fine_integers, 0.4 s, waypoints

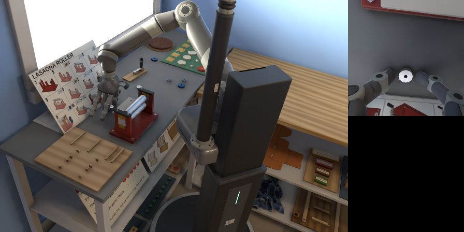R 487 373 885, 0 0 -100, -70 72 0, 37, tips 0 -32 176, 30 122 159, 0 28 178, -30 125 157. Base. Camera -822 657 1870, 71 -35 -62, -38 -92 8
48706,37348,88470,11815,-29087,-11,3670,0,-3176,17615,3034,12250,15900,0,2825,17779,-3034,12454,15719,0,0,0

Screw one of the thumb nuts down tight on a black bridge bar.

48713,37362,88254,11660,-29139,85,2826,0,-2655,17605,3034,12449,15701,0,2425,17779,-3034,12478,15713,6,-2,8
